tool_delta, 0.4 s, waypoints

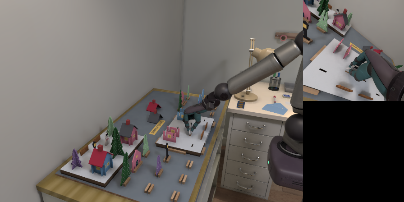R 177 566 999, -9 100 1, -90 -8 44, 0, tips 15 35 123, 22 49 125, 4 49 124, -10 43 56, -22 42 51. Base. Camera 631, 0 39 92, 100 0 0

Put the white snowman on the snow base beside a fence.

R498497517501500500500t503519493i498489496m501492495r500500500l500500500
